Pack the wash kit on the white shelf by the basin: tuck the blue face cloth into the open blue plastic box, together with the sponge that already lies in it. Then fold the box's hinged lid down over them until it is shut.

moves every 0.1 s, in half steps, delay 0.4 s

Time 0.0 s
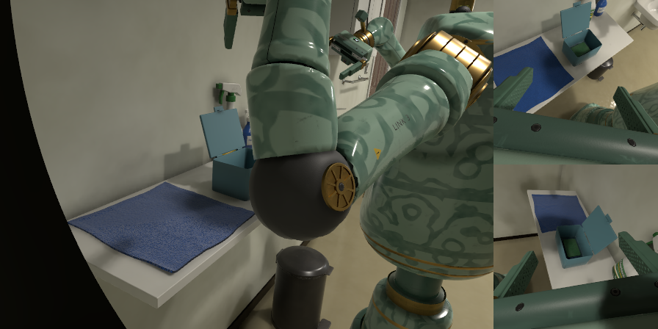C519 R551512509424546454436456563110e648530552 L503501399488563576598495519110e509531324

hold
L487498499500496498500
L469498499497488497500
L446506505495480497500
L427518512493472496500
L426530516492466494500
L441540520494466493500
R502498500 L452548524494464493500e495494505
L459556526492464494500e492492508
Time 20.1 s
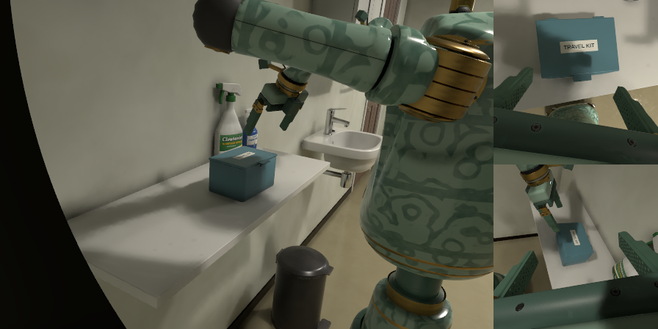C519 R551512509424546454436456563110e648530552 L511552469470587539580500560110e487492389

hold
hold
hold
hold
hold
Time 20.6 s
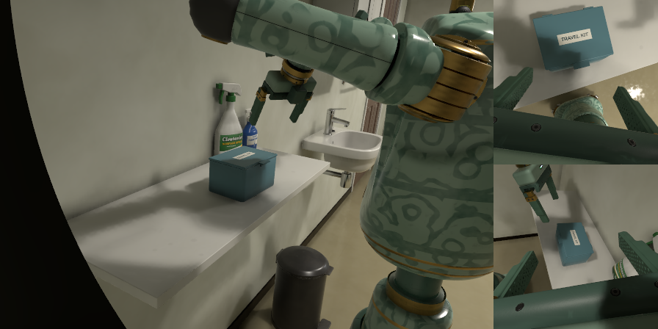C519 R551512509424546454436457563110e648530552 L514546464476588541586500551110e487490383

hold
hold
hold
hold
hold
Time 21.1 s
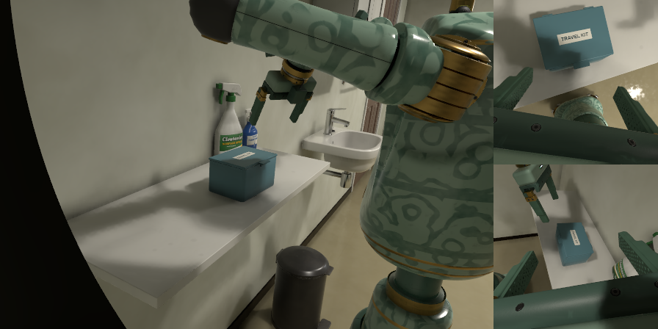C519 R551512509424546454436456563110e648530552 L514546464476588541586500551110e487490383

hold
hold
hold
hold
hold
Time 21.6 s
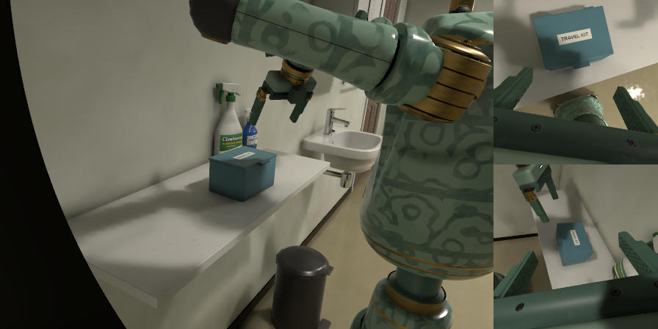C519 R551512509424546454436456563110e648530552 L514546464476588541586500551110e487490383

done
